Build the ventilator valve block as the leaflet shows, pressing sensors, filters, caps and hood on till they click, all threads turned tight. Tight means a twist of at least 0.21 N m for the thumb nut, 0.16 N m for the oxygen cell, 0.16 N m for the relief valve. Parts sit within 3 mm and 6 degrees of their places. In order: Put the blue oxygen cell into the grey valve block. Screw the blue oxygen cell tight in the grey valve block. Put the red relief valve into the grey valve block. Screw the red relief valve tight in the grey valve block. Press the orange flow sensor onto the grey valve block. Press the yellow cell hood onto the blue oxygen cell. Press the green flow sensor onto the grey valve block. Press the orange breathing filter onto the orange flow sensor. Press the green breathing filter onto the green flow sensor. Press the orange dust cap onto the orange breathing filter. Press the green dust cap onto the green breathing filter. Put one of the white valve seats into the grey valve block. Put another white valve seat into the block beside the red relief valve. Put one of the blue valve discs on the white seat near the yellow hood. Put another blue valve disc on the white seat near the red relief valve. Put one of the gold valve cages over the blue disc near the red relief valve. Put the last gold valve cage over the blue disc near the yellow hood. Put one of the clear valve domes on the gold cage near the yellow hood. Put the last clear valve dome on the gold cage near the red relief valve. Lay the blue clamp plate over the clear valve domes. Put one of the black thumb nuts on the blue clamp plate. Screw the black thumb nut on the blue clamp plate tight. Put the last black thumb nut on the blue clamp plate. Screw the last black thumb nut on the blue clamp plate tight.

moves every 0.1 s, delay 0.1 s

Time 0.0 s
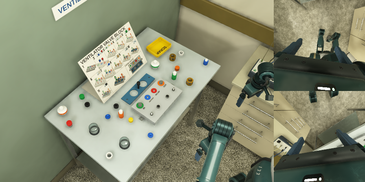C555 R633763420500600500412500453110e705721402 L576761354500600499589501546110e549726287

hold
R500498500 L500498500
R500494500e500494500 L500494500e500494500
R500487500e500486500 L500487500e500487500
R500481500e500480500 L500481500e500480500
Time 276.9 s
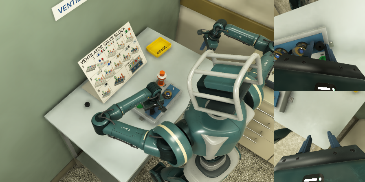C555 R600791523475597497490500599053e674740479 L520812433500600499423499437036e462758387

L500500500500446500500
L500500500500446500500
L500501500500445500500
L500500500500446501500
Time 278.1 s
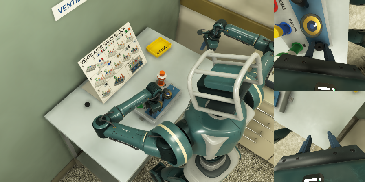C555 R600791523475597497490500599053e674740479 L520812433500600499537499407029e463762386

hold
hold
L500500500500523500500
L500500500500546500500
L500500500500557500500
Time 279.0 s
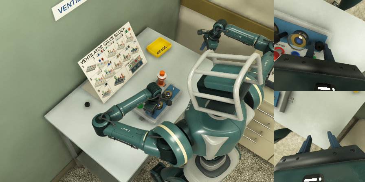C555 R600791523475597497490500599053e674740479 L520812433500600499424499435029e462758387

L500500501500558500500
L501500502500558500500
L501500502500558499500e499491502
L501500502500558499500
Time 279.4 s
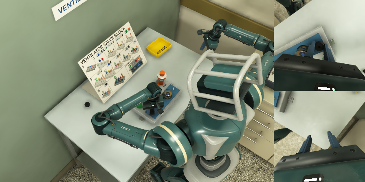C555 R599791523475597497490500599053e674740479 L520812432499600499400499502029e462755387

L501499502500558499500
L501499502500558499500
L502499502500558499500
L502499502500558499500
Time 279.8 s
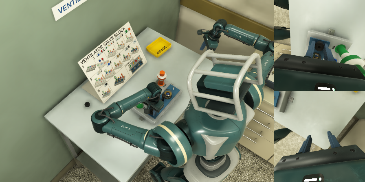C555 R599791523475597497490500599053e674740479 L520812433499600499442500581029e462752388

L502499501500558498500
L502499501500558498500
L502499501499558499500
L502499501499559499500e500490503
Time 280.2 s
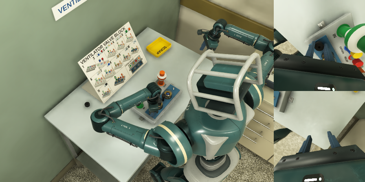C555 R599791523475597497490500599053e674740479 L520812433499600499510501599029e462750388

L502499501499559499500
L502499500500558499500
L502499500500558499500
L502499500499559500500
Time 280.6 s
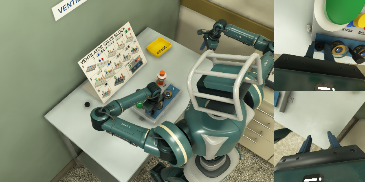C555 R600791523475597497490500599053e674740479 L520812433499600499581501559028e462747388

L502499500500559500500
L502499500500558499500
L501499500499558499500
L501499500499558499500
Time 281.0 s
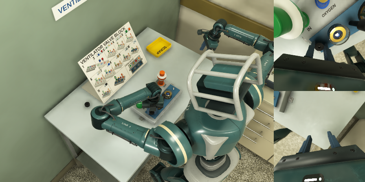C555 R600791523475597497490500599053e674740479 L520812433499600499595500470029e462746389

L501499500500554499510
L501499500500535499508
L500499499500514500500
hold
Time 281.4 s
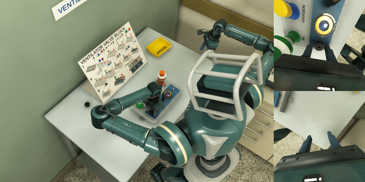C555 R600791523475597497490500599053e674740479 L520812433499600499575500433036e462745389

L500501500499496500500
L500500500499478500500e500498501
L500500500500458500500
L500500500500448500500
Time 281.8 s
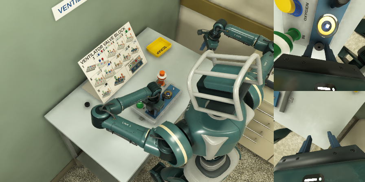C555 R600791523475597497490500599053e674740479 L520812433500600499591500459036e462745389

L500500500500446500500
L500500500500446501500
L500500500500446501500
L500500500500445500500
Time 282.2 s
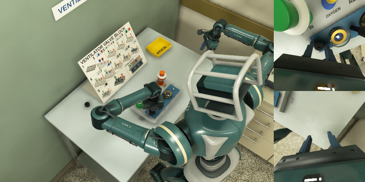C555 R600791523475597497490500599053e674740479 L520812433499600499590501543036e462747389

L500500500500446500500
L500500500500446500500e500502499
L500500500500446501500
L500500500500445501500
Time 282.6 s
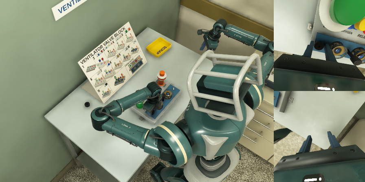C555 R600791523475597497490500599053e674740480 L520812433499600499534502594036e462749389

L500501500500445500500
L500500500501446500500
L500500500501446501500e500504499
L500500500500446501500
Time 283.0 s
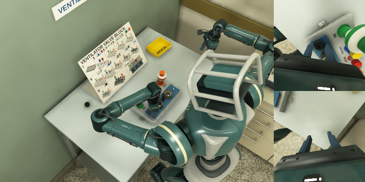C555 R600791523475597497490500599053e674740479 L520812433500600499467501594036e462751388

L500500500500446500500
L500500500500445500500e500504499
L500500500500446500500
L500500500500446500500
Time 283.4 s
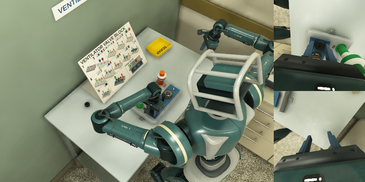C555 R600791523475597497490500599053e674739479 L520812433500600499406500535036e462753388

L500500500500445500500
L500500500500446501500
L500500500500446501500e500503500
L500500500500446500500
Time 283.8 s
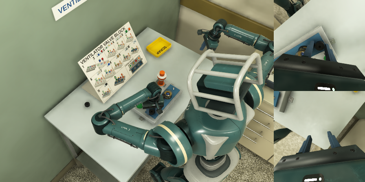C555 R600791523475597497490500599053e674740479 L520812433499600499405499469036e462756387

L500499500500445500500
L500500500500446500500
L500500500500446501500
L500500500500446501500
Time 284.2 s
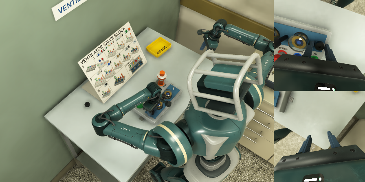C555 R600791523475597497490500599053e674740479 L520812433499600499464499407036e462759387

L501500500500446500500e502506500
L501500500500446500500
L500500500500449500500
L500501500500467500500
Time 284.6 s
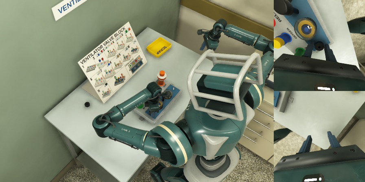C555 R600791523475597497490500599053e674740479 L520812433500600499529499404036e463762386

hold
L500500500
L500500500500500500486
hold
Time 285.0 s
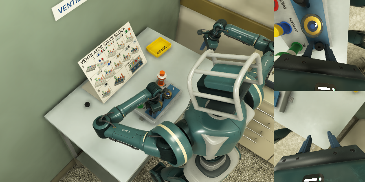C555 R600791523475597497490500599053e674740479 L520812433500600499539499408035e463762386

hold
hold
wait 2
L500500500500522500500
L500500500500544500500e498490502
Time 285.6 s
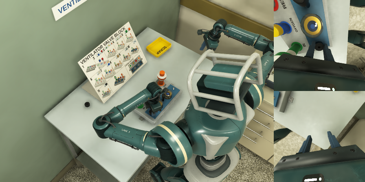C555 R600791523475597497490500599053e674740479 L520812433500600499530499404027e463762386

L500500500500553500500
L500500500500554500500
L500500501500555500500
L500500501500554500500
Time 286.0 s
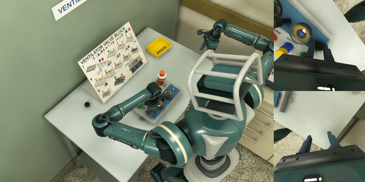C555 R600791523475597497490500599053e674740479 L520812433500600499454499411027e462758387

L500500501500554500500
L500500502500554499500
L500500502500555499500
L500500502501555499500
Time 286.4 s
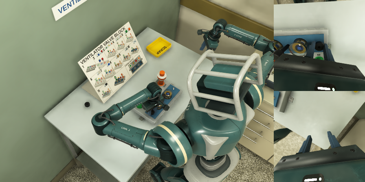C555 R600791523475597497490500599053e674740479 L520812432500600498409499459027e462756387

L501500502501555499500
L501500502501554499500
L501500502500554499500e499490502
L502500502500555499500
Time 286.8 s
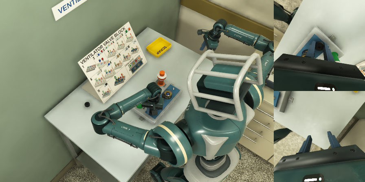C555 R599791523475597497490500599053e674740479 L520812432499600499410500544027e462753388

L502500502500555499500
L502500502500554499500
L502499502500554499500
L502499501499555499500
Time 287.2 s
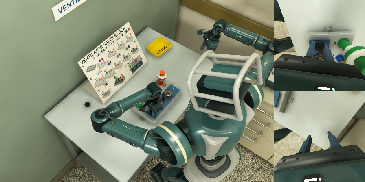C555 R599791523475597497490500599053e674740479 L520812433499600499458500591027e462750388

L503499501499555499500
L503499501499554499500
L503499501499555499500
L503499500499555499500
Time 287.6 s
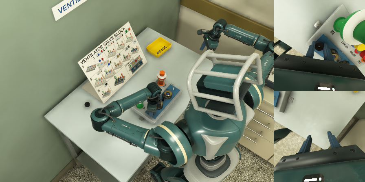C555 R599791523475597497490500599053e674740479 L520812433499600499543501590027e462749388

L502499500499555499500
L502499500499555499500
L502499500499554499500
L502499500499554499500e501492503
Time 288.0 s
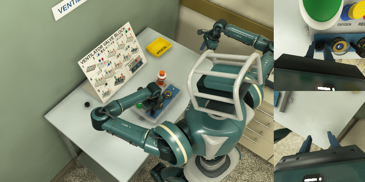C555 R600791523475597497490500599053e674740479 L520812433499600499594501534027e462747389

L502499499499555499500
L501499499500555499500
L501499499500554499500
L501499499499551499510
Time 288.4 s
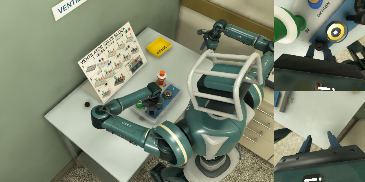C555 R600791523475597497490500599053e674740479 L520812433499600500594500467027e462745389

L501499499499533500500
hold
L500500500500502500500
L499500500500496499500
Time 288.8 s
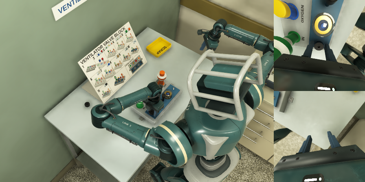C555 R600791523475597497490500599053e674740479 L521812433499600499575500434037e462744390

L499500500500478500500
L500500500500458500500
L501500500500448500500
L500500500500446500500e501503500
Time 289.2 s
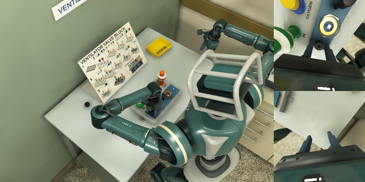C555 R600791523475597497490500599053e674740479 L520812433500600499597500476037e462746389

L500500500500445501500
L500501500500446501500
L500501500500446500500
L499500501500446500500e499501499
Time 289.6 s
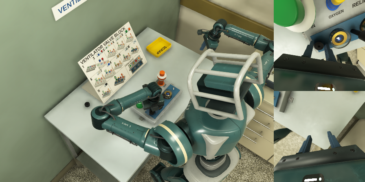C555 R600791523475597497490500599053e674739479 L520812433499600499586501551037e462748389

L500499500500446500500
L501499500500446500500
L500499500500445500500
L500501500500445501500
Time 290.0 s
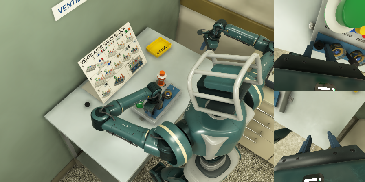C555 R600791523475597497490500599053e674740479 L520812433500600499525501597037e462749388

L500501500500446501500
L500500500500446501500
L500500500500446500500
L500500500500446500500e500502499
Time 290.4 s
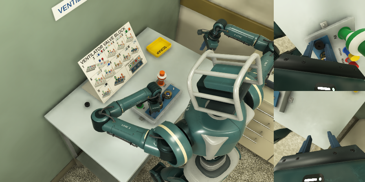C555 R600791523475597497490500599053e674740479 L520812433500600499450501586037e462752388

L500500500500446500500
L500500500500445501500
L500500500500445501500
L500500500500446501500
